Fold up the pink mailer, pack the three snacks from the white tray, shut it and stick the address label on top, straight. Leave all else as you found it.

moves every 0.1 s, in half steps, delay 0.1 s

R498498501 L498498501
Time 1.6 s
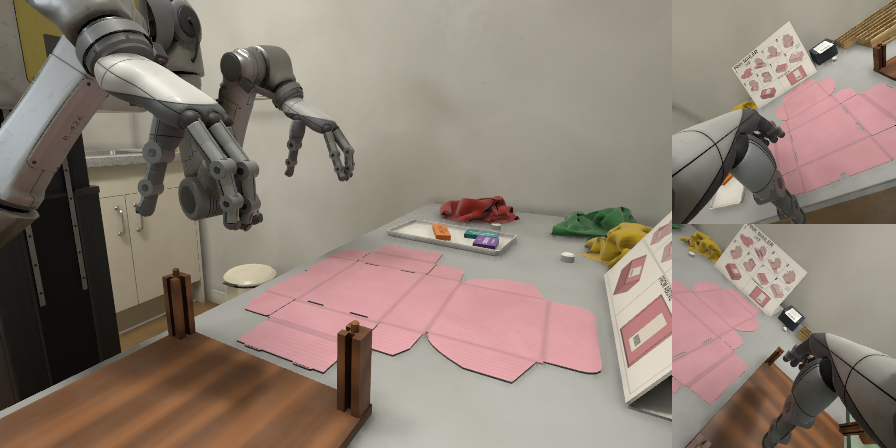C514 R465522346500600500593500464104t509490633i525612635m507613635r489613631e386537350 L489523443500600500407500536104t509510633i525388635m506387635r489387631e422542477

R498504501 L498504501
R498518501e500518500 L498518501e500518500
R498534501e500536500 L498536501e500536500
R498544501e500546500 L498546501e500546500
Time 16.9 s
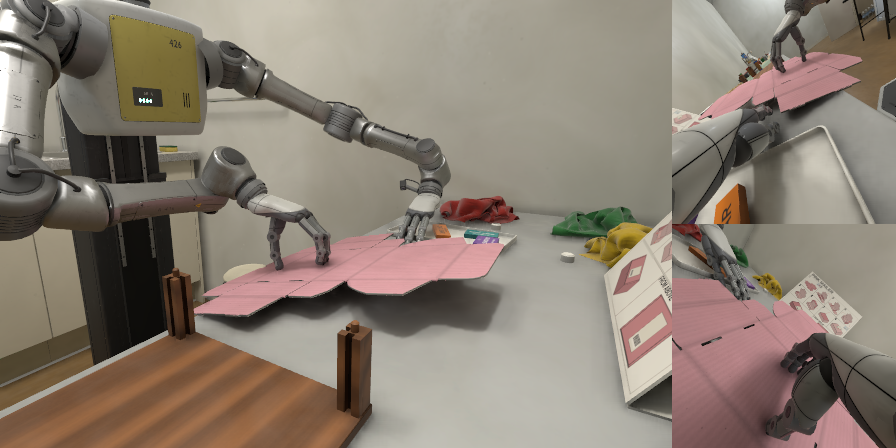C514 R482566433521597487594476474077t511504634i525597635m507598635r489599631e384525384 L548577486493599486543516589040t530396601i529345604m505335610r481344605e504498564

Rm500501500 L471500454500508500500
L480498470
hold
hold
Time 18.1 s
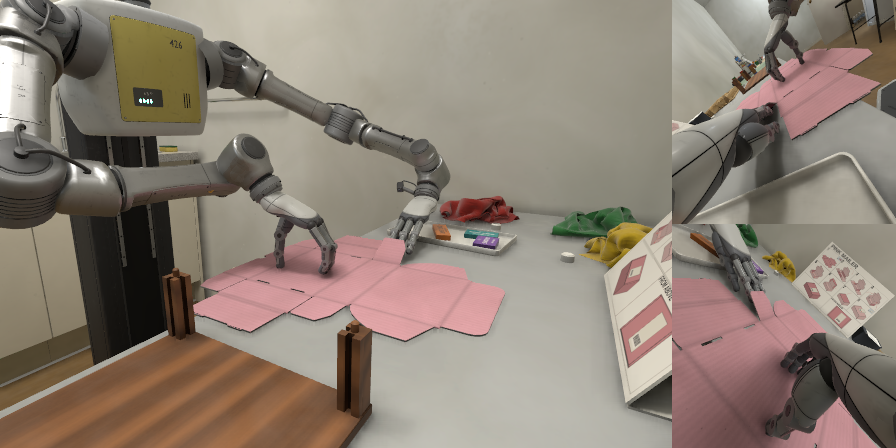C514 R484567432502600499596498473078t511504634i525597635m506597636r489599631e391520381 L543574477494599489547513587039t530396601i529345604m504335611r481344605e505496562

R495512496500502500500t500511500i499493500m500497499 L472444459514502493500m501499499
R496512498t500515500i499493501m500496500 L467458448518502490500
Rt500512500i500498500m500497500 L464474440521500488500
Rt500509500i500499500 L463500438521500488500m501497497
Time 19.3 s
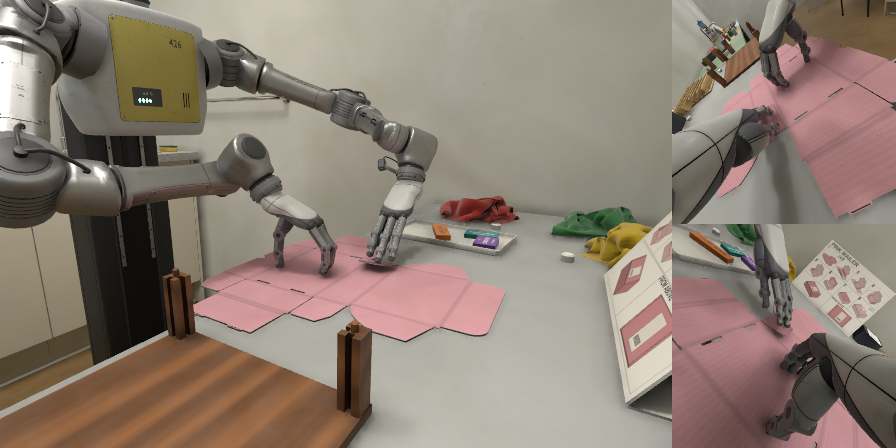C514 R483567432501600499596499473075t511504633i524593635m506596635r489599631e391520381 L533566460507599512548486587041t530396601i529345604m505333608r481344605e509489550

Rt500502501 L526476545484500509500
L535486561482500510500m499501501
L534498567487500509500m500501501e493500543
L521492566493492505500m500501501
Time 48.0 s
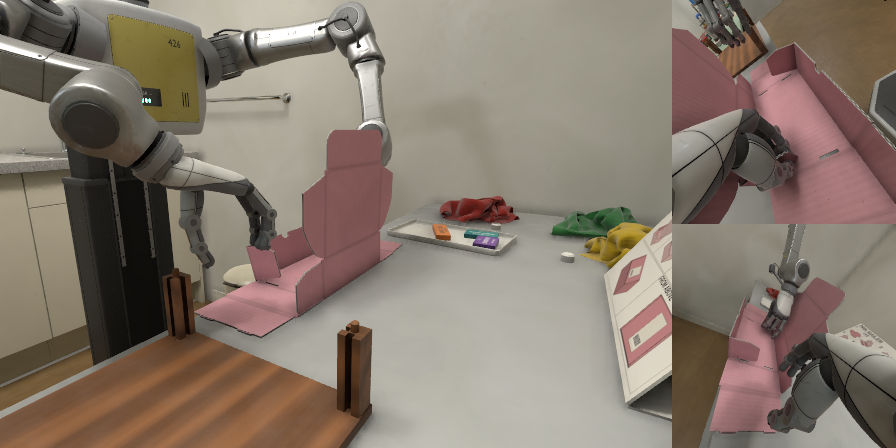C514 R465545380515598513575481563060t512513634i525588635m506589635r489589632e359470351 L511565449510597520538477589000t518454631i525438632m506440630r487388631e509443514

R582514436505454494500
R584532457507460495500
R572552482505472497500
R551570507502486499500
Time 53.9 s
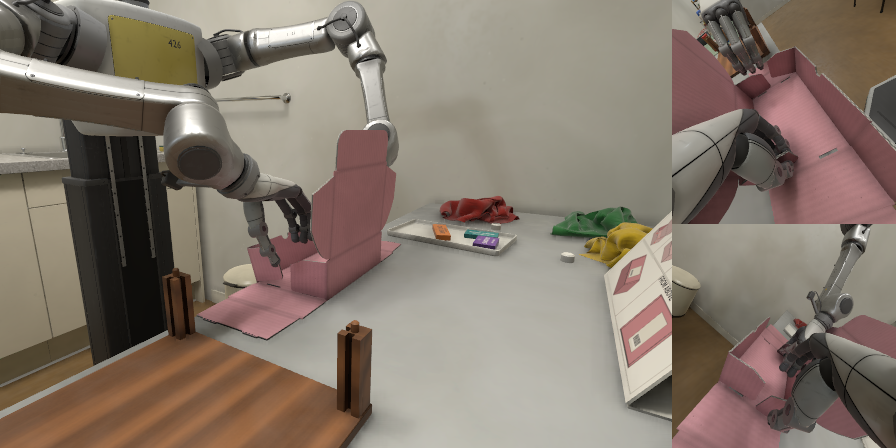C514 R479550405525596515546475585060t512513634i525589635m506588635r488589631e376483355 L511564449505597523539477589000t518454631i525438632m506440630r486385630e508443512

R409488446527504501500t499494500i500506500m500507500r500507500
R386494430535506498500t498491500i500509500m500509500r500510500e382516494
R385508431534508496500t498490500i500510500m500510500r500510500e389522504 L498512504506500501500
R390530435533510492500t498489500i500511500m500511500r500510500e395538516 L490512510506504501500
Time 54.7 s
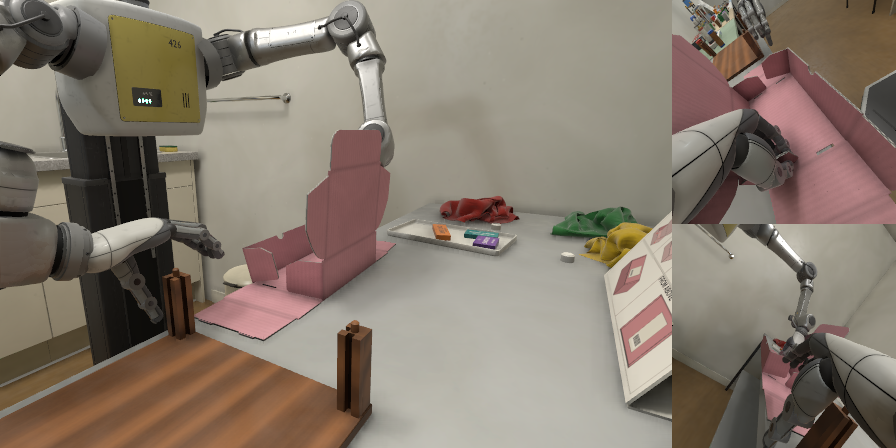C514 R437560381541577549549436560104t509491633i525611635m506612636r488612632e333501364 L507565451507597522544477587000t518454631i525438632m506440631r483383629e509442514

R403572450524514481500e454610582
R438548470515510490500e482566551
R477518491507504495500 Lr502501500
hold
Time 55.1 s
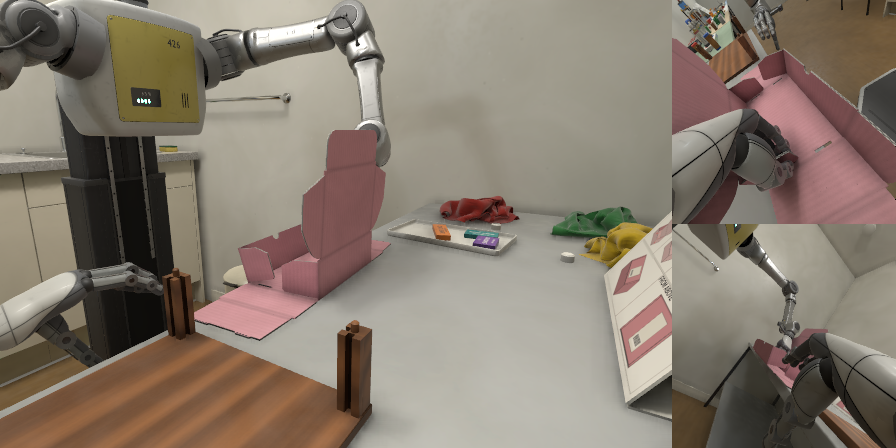C514 R424570374552567554546425548104t509490633i525608636m506612635r488613632e326516375 L506565451507597522545477586000t518454631i525438632m506439631r482382629e508442513

hold
R521480505494514519500t500503501i500504499m500499500r500499500 L495510506m500504498r502501501
R540460512489530537500t501507501i500500499m500496500r500495500
R547450516486538546500t501509501i500496500m500492500r500492500
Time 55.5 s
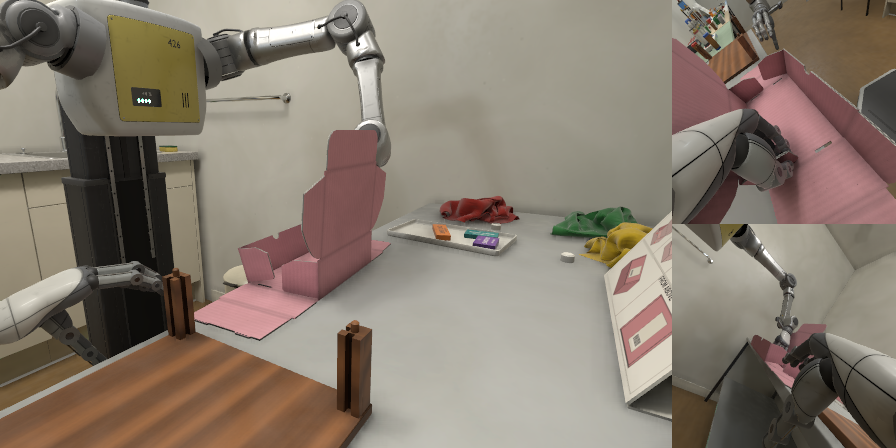C514 R428566375547575546560434546100t509493634i524609636m506611635r488611632e321510373 L506565451507597523545477586000t518453631i525438633m506439631r482383629e508442513

R547450516486540543500t502510500i500492500m500490500r500490500e486382441
R543456514486536536500t501507500i500491500m500490500r500490500
R536464510489530530500t500502500i500499500m500499500r500495500
R532468507490526528500m500499500r501500500e547384448
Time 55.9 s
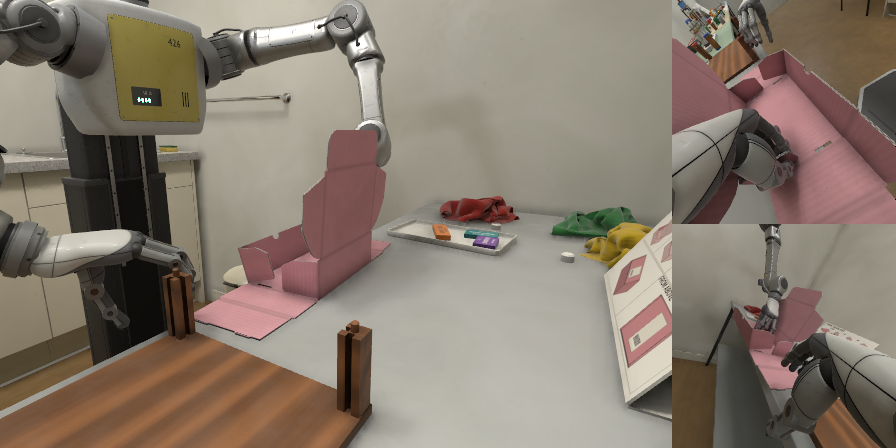C514 R437559377533590529585459532081t511503634i524600636m506600635r488599632e323485360 L506565451507597523545477586000t518453631i525438633m506439630r482382629e508442513

R526472506491522523500t500501500i500499500m500498500r500499500e551402460
R519474506493516515500i500498500e539432476
R516476509495512511500e520476491
R515480511496512512500i500498500e504518502
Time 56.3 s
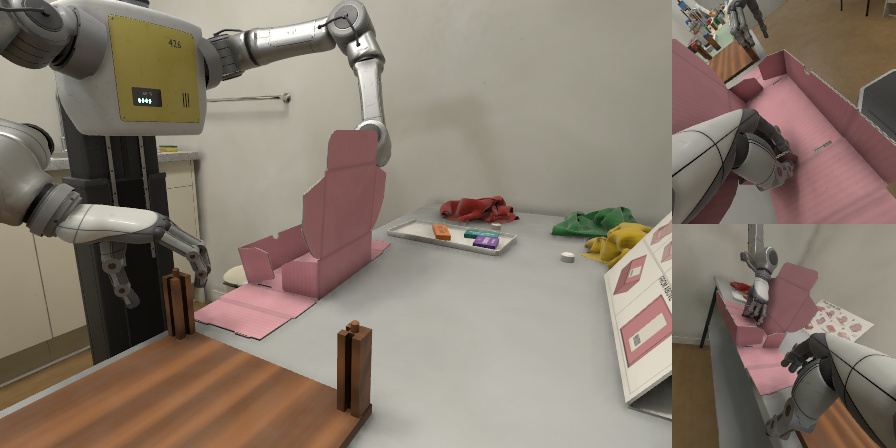C514 R441554377523595521594473523079t511504634i524600636m506598635r488599632e330470355 L506565451507597523545477586000t518453631i525438633m506439630r482382629e508442513

R517484510496514512500e497538507
R520484508495514513500t500499500i500503500e503546508
R531474510493522525500t500505500i501500500m500498500
R544462511489532537500t500499500i500502500m500499500
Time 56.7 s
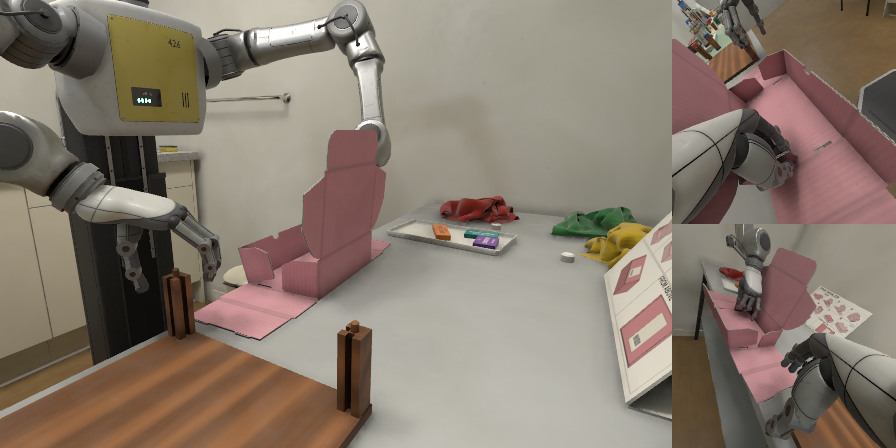C514 R445551379512598516598486512078t511505634i525600636m506598636r488598632e331479356 L506565451507597523545477586000t518453631i525438633m506439630r482382629e508442513

R553454510485538542500t500500499i500498500
R559456508485538542500t500499500i500502500
R575478497487534538500t500507500i500498500m500498500
R590504482488526532500t500499500i500500499m500501500
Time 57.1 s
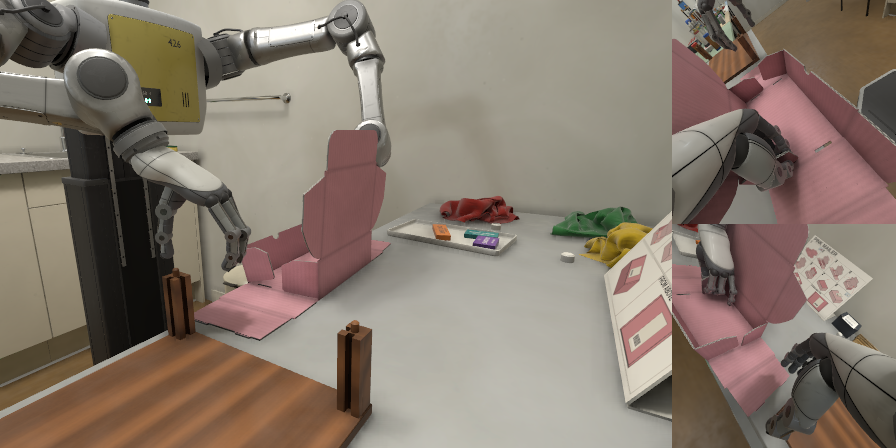C514 R457544378486599507598515485076t511506634i525600636m506597636r488598632e353484354 L506565451507597523545477586000t518453631i525438633m506439630r482382629e508442513

R588534473492514520500t500498500i500498500
R574556471i500499500
R546566478
R518564490499500498500
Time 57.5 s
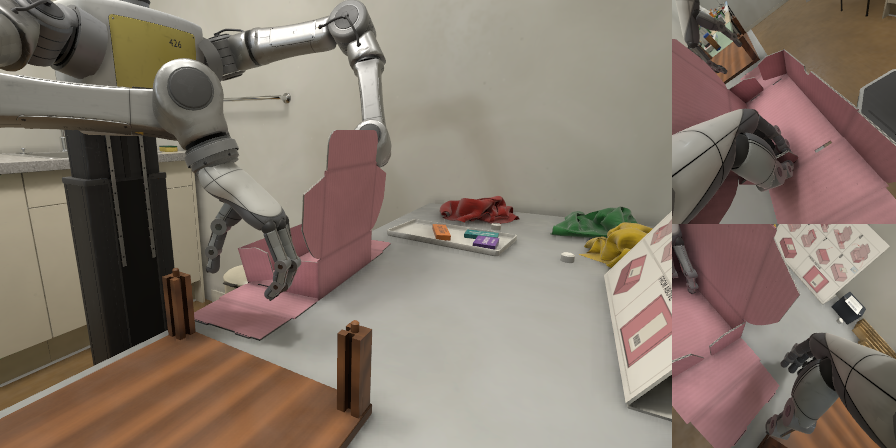C514 R471553373477597505595524478077t511505634i525598636m506598636r488598632e372491358 L506565451507597522545477586000t518453631i525438633m506439630r482382629e508442513

R502562499
R498558504
R498538501
hold
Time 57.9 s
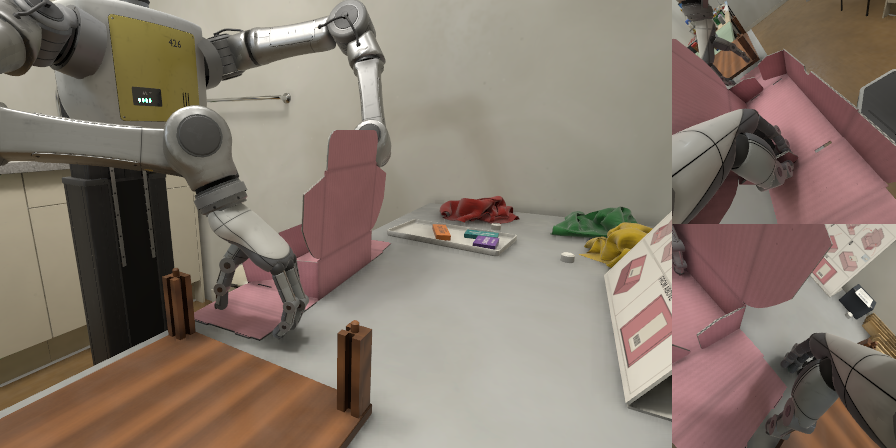C514 R472565373477597505595523478077t511504634i525598636m506598636r488598632e372497360 L506565451507597523545477586000t518453631i525438633m506439630r482382629e508442513

hold
hold
R485498510500502500500
R471498518500504500500
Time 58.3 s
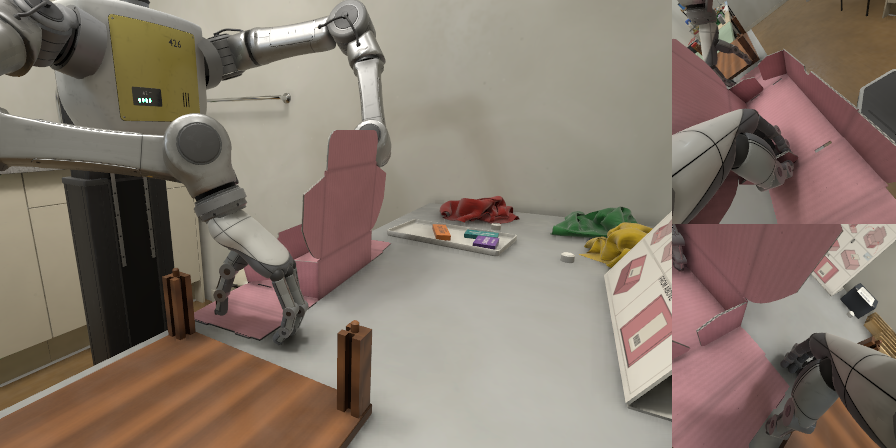C514 R471565373478597505595523477077t511504634i525598636m506598635r488598632e371498360 L506565451507597523545477586000t518453631i525438633m506439630r482382629e508442513

R465498519500508500500e475500495
R468498517500510500500
R476500511
hold
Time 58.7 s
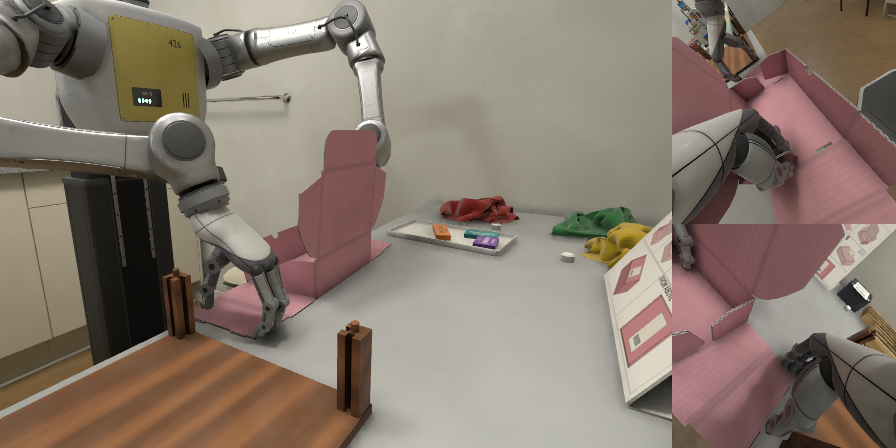C514 R464565376479598506594522472078t511504634i525599636m506598636r488598632e365498359 L506564451507597523545477586000t518453631i525438633m506439630r484382629e508442513

Ri500497500
hold
R501494502500500500500t499497500i500500499m500503500r500503500
R497456499501496497500t499493500i500505500m500506500r500507500
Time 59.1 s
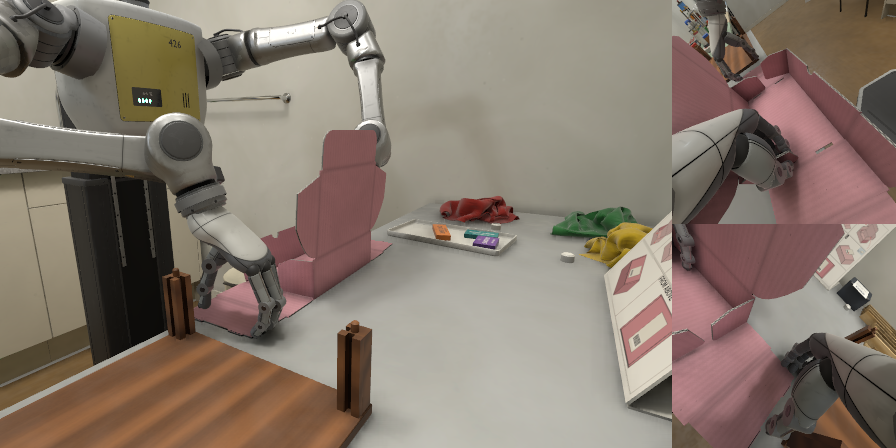C514 R464565376479597506593522472080t511504634i525599635m506599636r488599632e365498359 L506565451507597523546477586000t518453631i525438633m506439630r484382629e508442513

R489418495500490490500t499491500i500509500m500509500r500509500
R464432493500476478500t498490499i500508501m500510500r500510500
R434474496500464468500t499492499i500507500m500508500r500508500
R418496498499458464500i500504499
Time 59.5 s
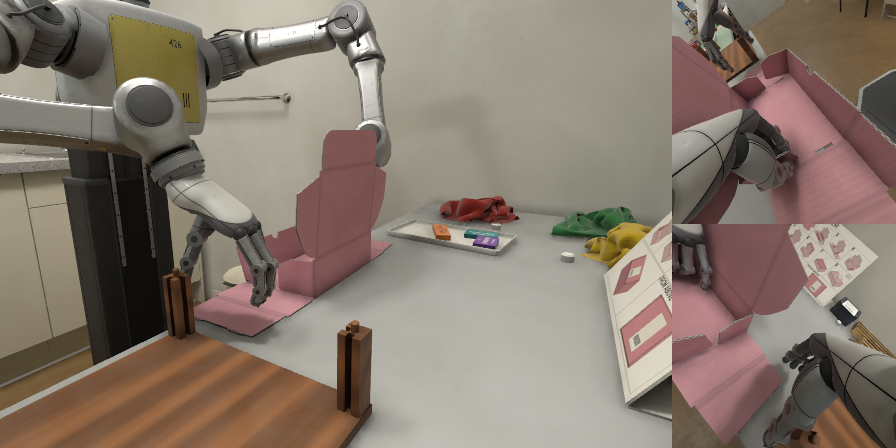C514 R458553375492600504599509488103t509491633i525611635m506611636r488612632e351490356 L506565451507597523546477586000t518453631i525438633m506439630r484382629e508442513

R417502499500456461500
R421506498503456462500
R427510497504456463500i500503499
R449510496505468472500
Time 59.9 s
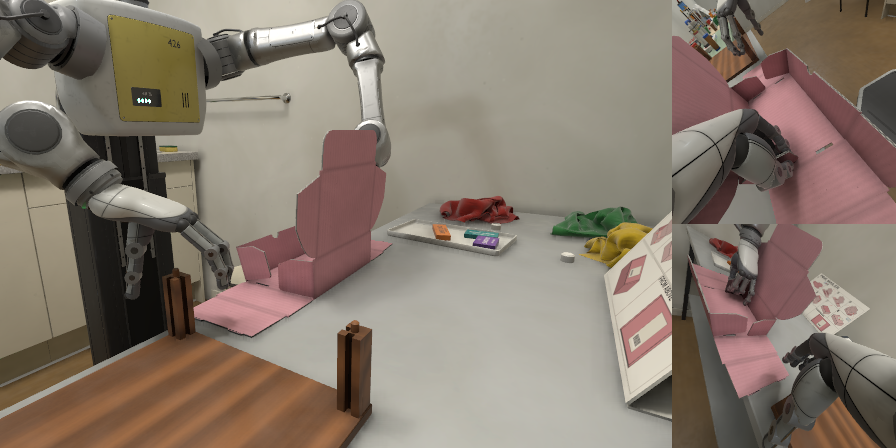C514 R443554375518598506596481520104t509490633i525609636m506612636r488613632e328479357 L506564451507597523545477586000t518453631i525438633m506439630r484382629e508442513

R469512497506478481500
R480512499507484485500
R483510497505486487500
R482510495505488487500e554428480
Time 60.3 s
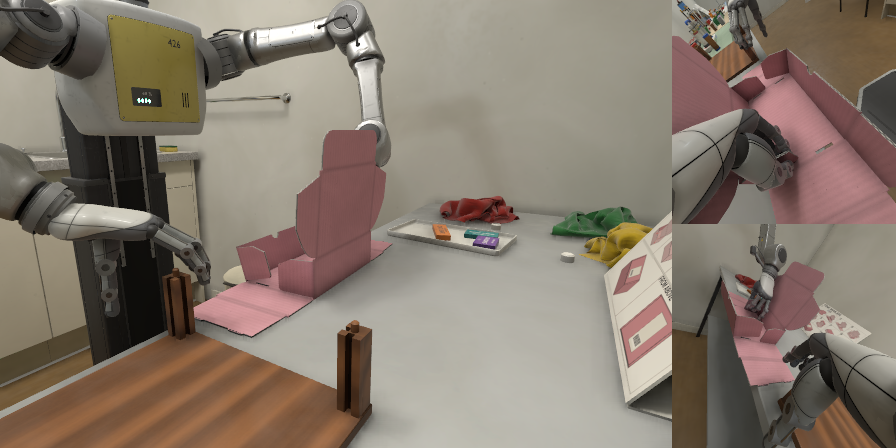C514 R438557374529595513589468531104t509490633i525610636m506612636r488613632e330466354 L506565451507597523545477586000t518453631i525438633m506439630r484382629e508442513

R480514489509482482500e561452483
R472528490516470474500
R463542492522460468500
R460548491523458467500
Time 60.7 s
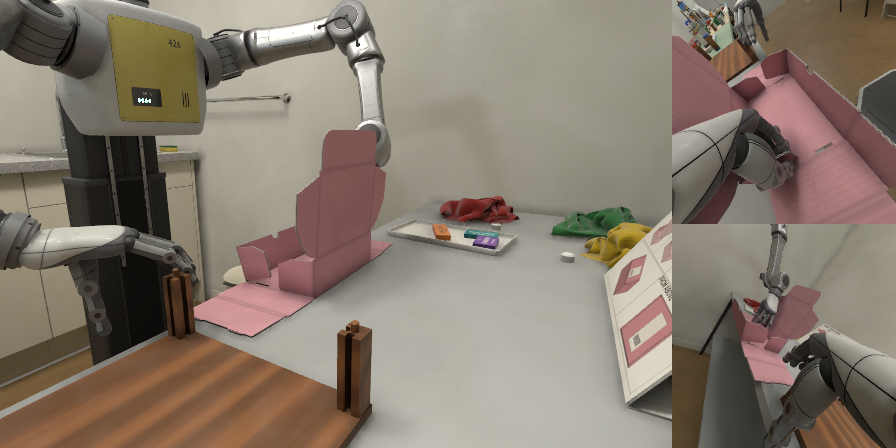C514 R434560372543586529574448543104t509490633i525610636m506612636r489617630e342463351 L506565451507597523546477586000t518453631i525438633m506439630r484382629e508442513

R460550488523460467500r500496501
R464548490523460467500r500499500
R472538495519468475500
R487520502511482488500
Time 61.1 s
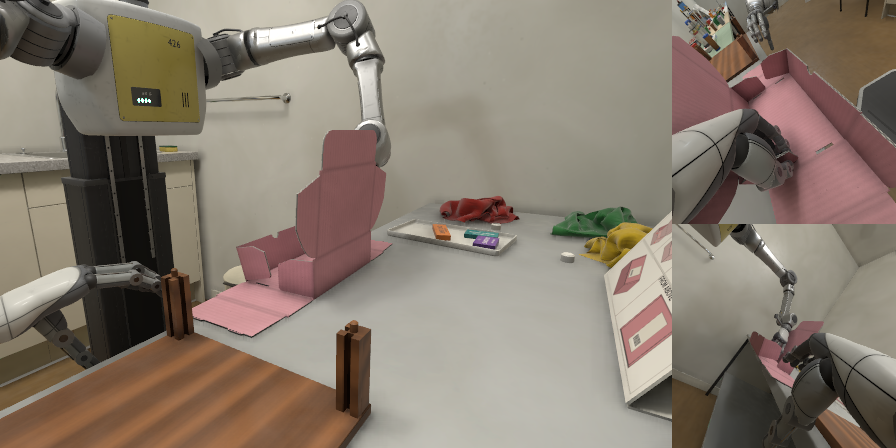C514 R426569369550568553547427550104t509490633i525610636m506612636r489613631e352482353 L506565451507597522545477586000t518453631i525438633m506439630r484382629e508442513

hold
hold
hold
hold
R503528508502502499500 L499510506507500503500
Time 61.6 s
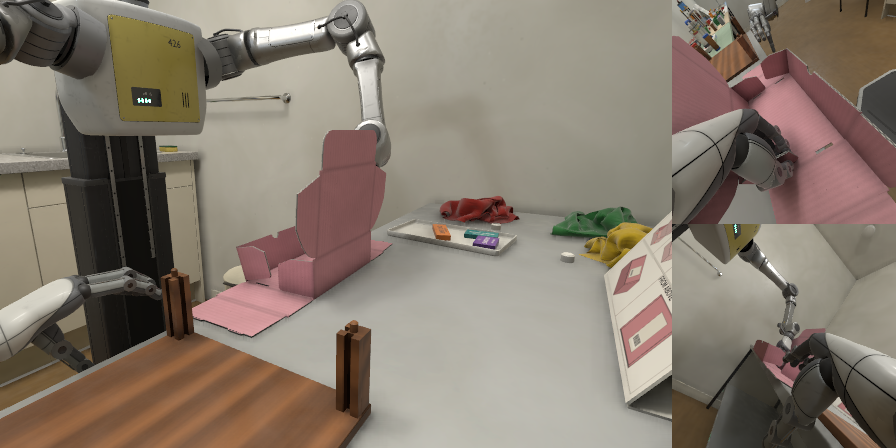C514 R426569370549567556544425550104t509490633i525610636m506612636r489613631e354484354 L506565451507597523545477586000t518453631i525438633m506439630r484382629e508442513

R503556512504504495500 L499510506508500504500
R506570515505506494500 L499510506507500507500
R507566517505506494500e529576531 L499510506507502507500
R515554529 L499510506508502504500
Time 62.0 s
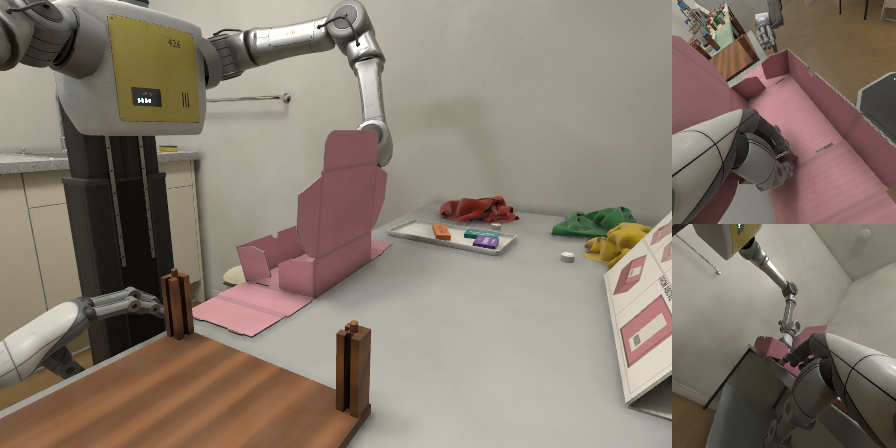C514 R427581372553563557543422546104t509490633i525610636m506612636r489613631e358498359 L506564451504597524546477586000t518453631i525438633m506439630r484382629e508442513

R522534539502502499500
R522500536
R518466526497498502500 L497512507
R513442515493494505500
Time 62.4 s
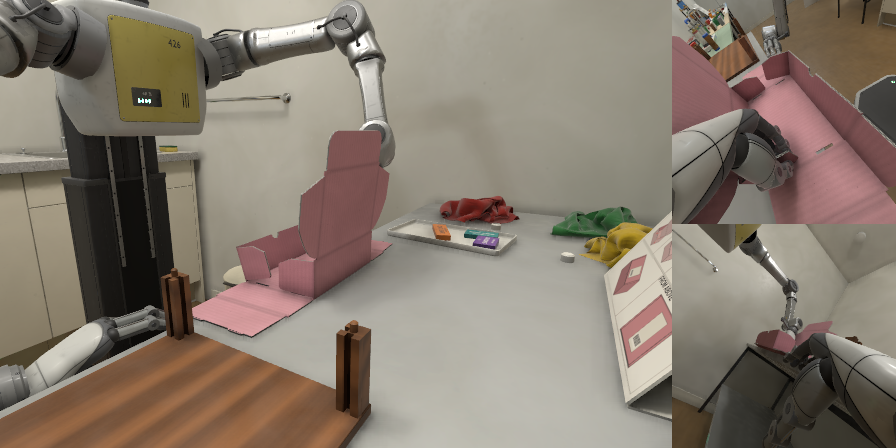C514 R431585379554562557543421545104t509490633i525610636m506612636r489613632e359499359 L506564451503597524547477586000t518453631i525438633m506439630r484382629e508442512

R511432509493492507500
R512426511491492508500
R513430513490492510500m499501499e496424476
R510454510r500502499e503450486
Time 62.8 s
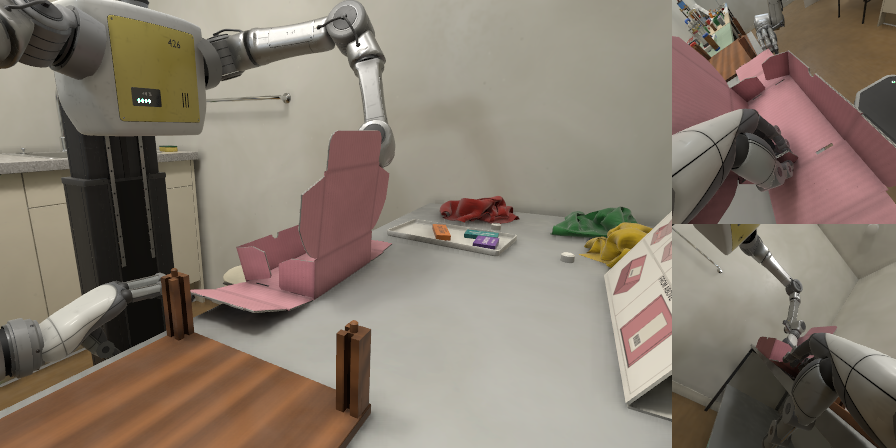C514 R433572381548568555544426552104t509490633i525610636m507612636r489612632e356483353 L506564451503597524546477586000t518453631i525438633m506439630r484382629e508442512

hold
Rm499502500
hold
Rr500502500
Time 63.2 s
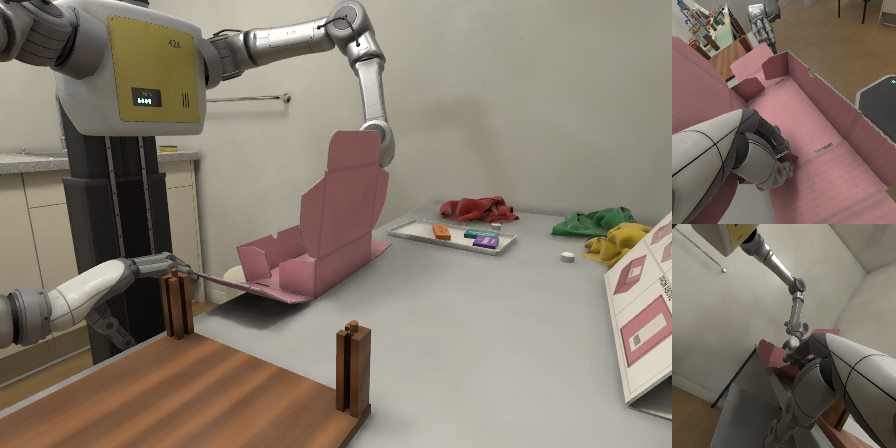C514 R434568381546570555544428554104t509490633i525610636m507613635r488613631e357481353 L506564451503597524546477586000t518453631i525438633m506439630r484382629e508442512

hold
R507484507497498502500t501506501i500499500m500496500r500496500
R519462514491494508500t501509501i500495500m500492500r500492500
R529446521488490511500t502511500i500493499m500490500r500490500
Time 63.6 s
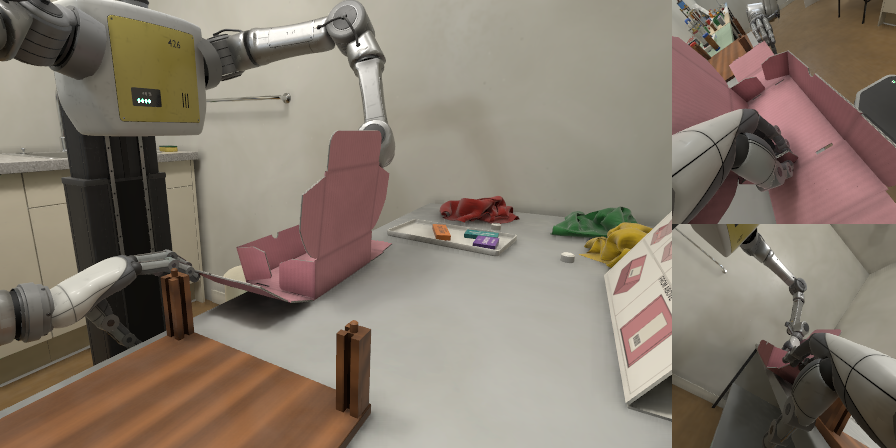C514 R435566382545571555545429555099t509493634i525607636m507610635r488610631e357480353 L506564451503597524546477586000t518453631i525438633m506439630r484382629e508442512

R533442526486488512500t502510500i500496498m499490500r500490500
R537446533485488510500t502510500i500497498m499490500r500491500
R541452535485488510500t502510500i500496499m499490500r500491500
R543460541485488510500t502511500i500493500m499490500r500491500
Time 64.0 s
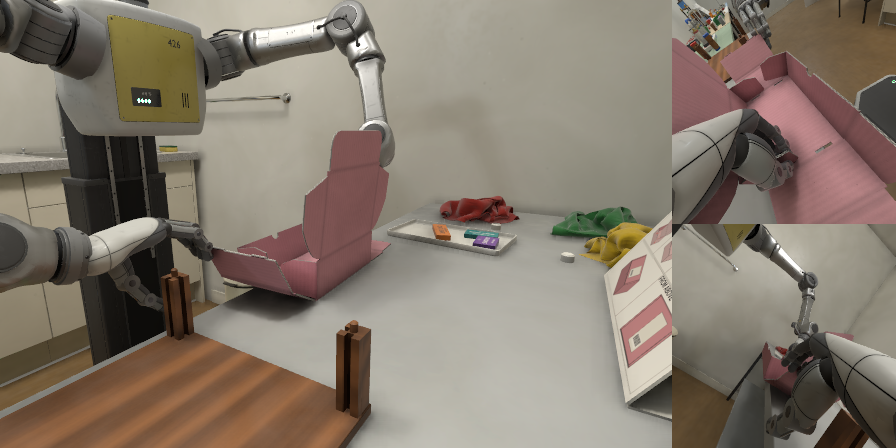C514 R441555387535579550544439565075t511507634i524600635m508597635r489595631e359468351 L506564451503597524546477586000t518453631i525438633m506439630r483382629e508442512

R546468546485490510500t502511500i500490500m499489500r500491500
R547476550488490511500t502510500i500490500m499489500r500495500e557474502
R547484550492490513500t500502500i500489500m499496500r500495500e567480505
R545494552496490512500t500502500i500494500m499496500r500497500e569492508
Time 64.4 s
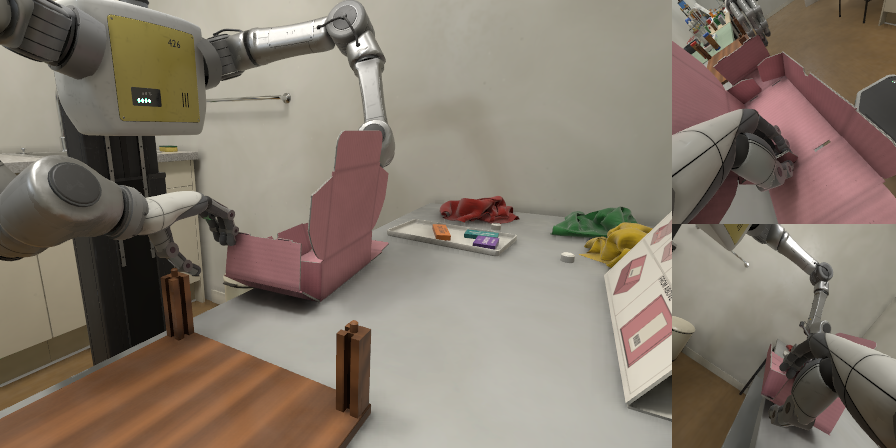C514 R451549398524586545542449575048t514520634i524586635m508582635r489582631e369459351 L506564451503597524546477586000t518453631i525438633m506439630r482382629e508442512

R545504552502492513500t500502500i500495500m499498501
R541510549504494509500t499500500i500499500m499501501r500499500
R540512548503496501500t500505500i500496500m499500501
R537510547498498494500t501511498i500493499m499498499
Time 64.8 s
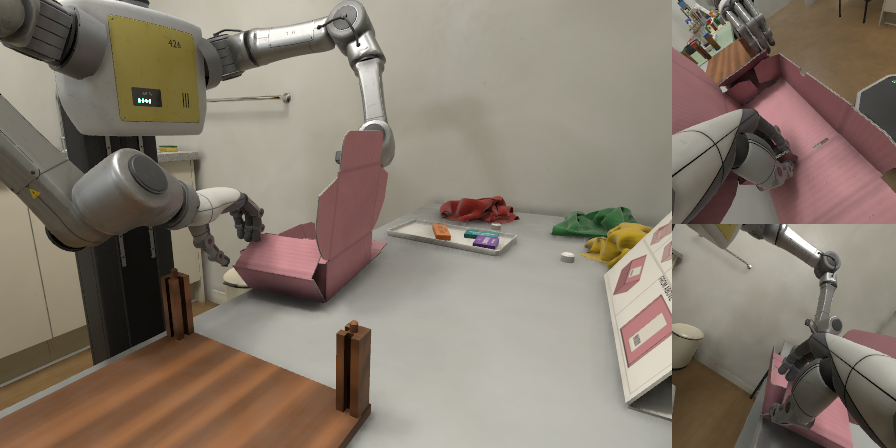C514 R459551408517586548541450576043t514521634i524581635m507579635r489580631e381462353 L506564451503597524546477586000t518453631i525437633m506439630r482382629e508442512

R535508544496496491500t501514498i500492499m499496500
R529506536495490493500t499496500i501501500m499502501
R521502520495480496500
R515498507493474497500t498491502i500504501m499505502
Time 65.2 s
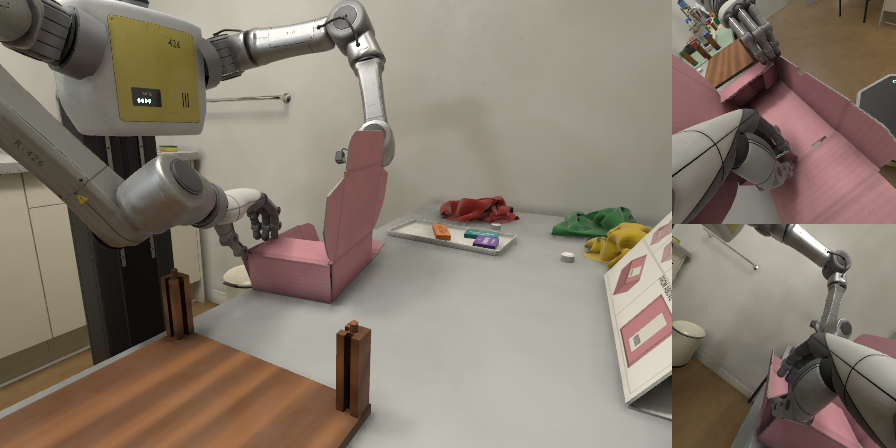C514 R464552415517587547532450580038t514525633i525578635m507578635r489580631e388464355 L507564451504597524546477586000t518453631i525437633m506439630r482382629e508442512

R510498500494470499500m499504501
R507498500498470501500t499497501m500501500 Li499504499
R507498500500468500500m500499499
R506500501500474500500e550502524
